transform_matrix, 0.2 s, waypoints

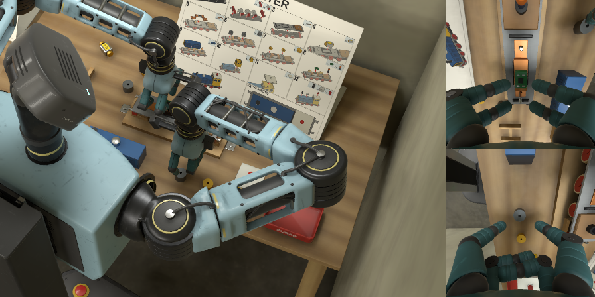R 337 -107 74, 0 0 -100, 98 17 0, 44, tips 19 -30 131, 19 30 131, -19 -19 81, -19 12 105. L 436 31 85, 0 0 -100, -98 -19 0, 26, tips 19 22 108, 19 -21 108, -19 -20 108, -19 20 107. Base. Camera -388 -540 1459, 48 24 -84, 52 -85 6
right matrix: -0.173 0.985 0.004 0.337 0.985 0.173 0.003 -0.107 0.002 0.004 -1.000 0.074; gripper: 0.044; thumb: 0.019 -0.030 0.131; index: 0.019 0.030 0.131; middle: -0.019 -0.019 0.081; ring: -0.019 0.012 0.105
left matrix: 0.185 -0.983 -0.001 0.436 -0.983 -0.185 0.003 0.031 -0.003 0.000 -1.000 0.085; gripper: 0.026; thumb: 0.019 0.022 0.108; index: 0.019 -0.021 0.108; middle: -0.019 -0.020 0.108; ring: -0.019 0.020 0.107
base: 0.000 0.000 0.000

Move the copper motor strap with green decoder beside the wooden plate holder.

right middle: -0.019 -0.021 0.085; ring: -0.019 0.022 0.092
left matrix: 0.185 -0.983 0.001 0.436 -0.983 -0.185 0.002 0.031 -0.001 -0.001 -1.000 0.067; gripper: 0.030; thumb: 0.019 0.023 0.109; index: 0.019 -0.023 0.110; middle: -0.019 -0.024 0.109; ring: -0.019 0.023 0.109
